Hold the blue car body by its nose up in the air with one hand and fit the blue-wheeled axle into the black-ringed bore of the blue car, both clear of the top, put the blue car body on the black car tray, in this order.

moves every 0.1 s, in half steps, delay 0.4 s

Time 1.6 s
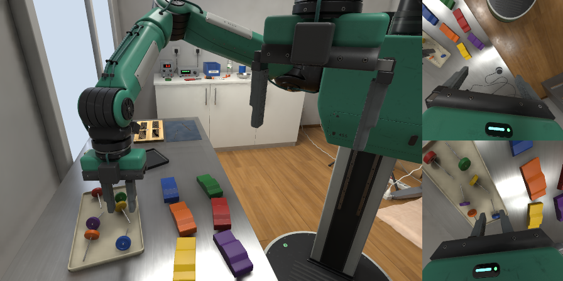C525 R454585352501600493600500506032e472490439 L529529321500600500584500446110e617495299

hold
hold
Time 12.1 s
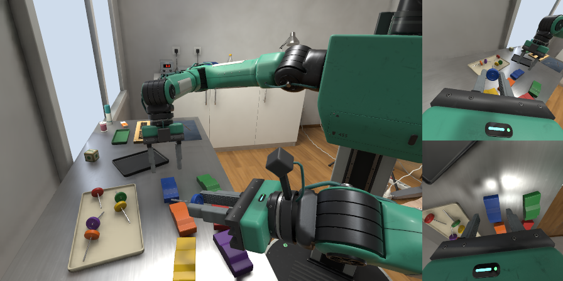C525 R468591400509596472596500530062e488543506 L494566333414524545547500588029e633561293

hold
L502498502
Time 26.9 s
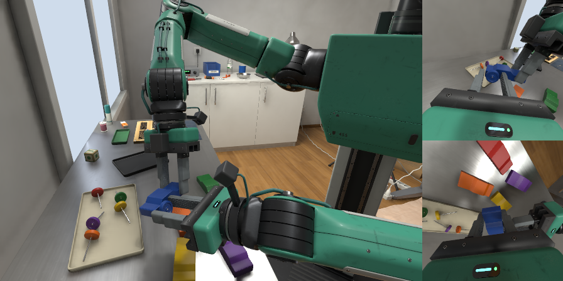C525 R482575355507593464586476455040e473490462 L479574340413523544545501589038e619566303

hold
hold
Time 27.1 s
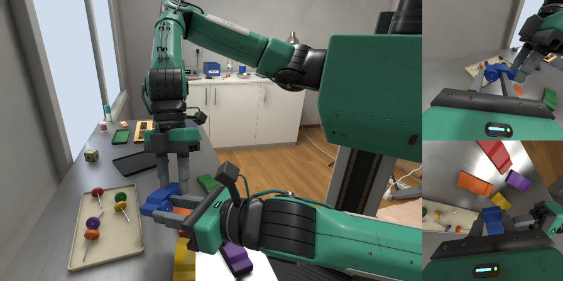C525 R482575355507593463586475455040e473490462 L479574340414524545547501588039e619566303

hold
L502498502500500500461
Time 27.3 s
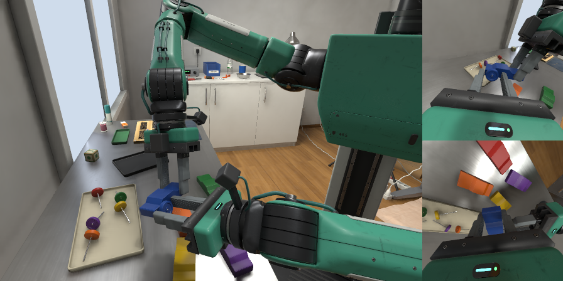C525 R482575355507593463586475455040e473490462 L480574339415523547548500587039e619567304

hold
hold
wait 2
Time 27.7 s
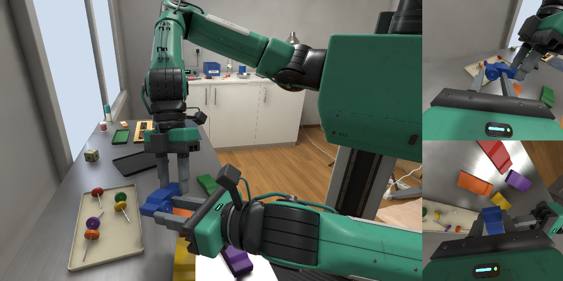C525 R482575355507593463586475455040e473490462 L480574339415523547548500587039e619567304

L500498502
L498498502
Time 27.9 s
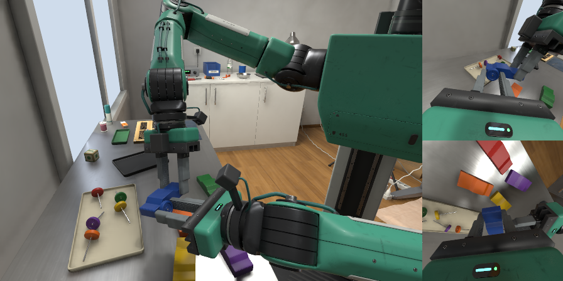C525 R482575355507593463586476455040e473490462 L480574339415524547548500587029e619567304

L495500505
L493500505
L493500505
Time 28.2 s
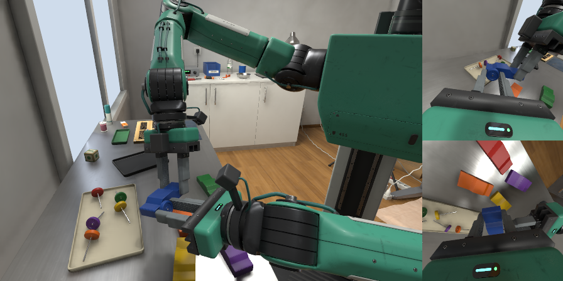C525 R482575355507593463586476455040e473490462 L480574339415524547549500587029e619567304

hold
L499498504
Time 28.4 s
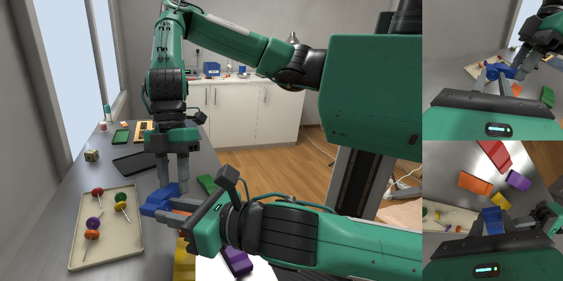C525 R482575355507593463586476455040e473490462 L480574339415523547549500587029e619568304

hold
hold
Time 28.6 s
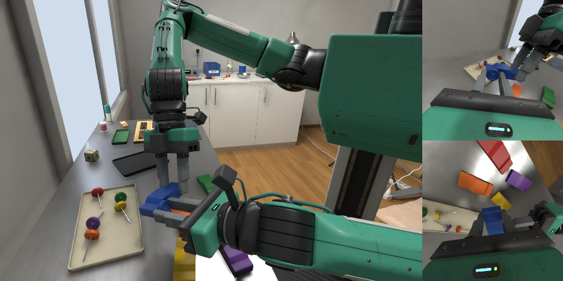C525 R481575355507593463586476455040e473490462 L479574339415523547549500587029e618568305

L499498504500498500515
hold
L501498504
hold
